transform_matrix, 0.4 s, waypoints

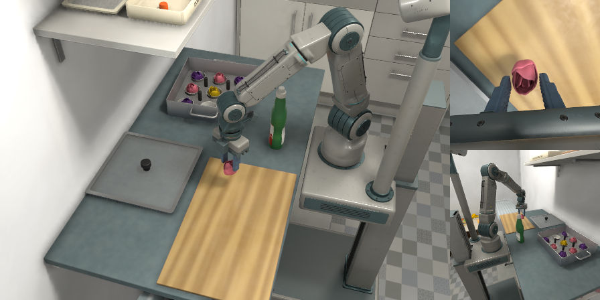R 400 256 1101, 1 1 -100, -86 50 0, 40. Base. Camera 157 1192 2118, 19 -68 -70, -96 -26 0
matrix: -0.504 -0.864 0.005 0.400 -0.863 0.504 0.012 0.256 -0.013 0.001 -1.000 1.101; gripper: 0.040
base: 0.000 0.000 0.000

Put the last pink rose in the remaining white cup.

matrix: -0.505 -0.863 0.007 0.470 -0.863 0.505 0.004 0.120 -0.007 -0.004 -1.000 1.101; gripper: 0.039
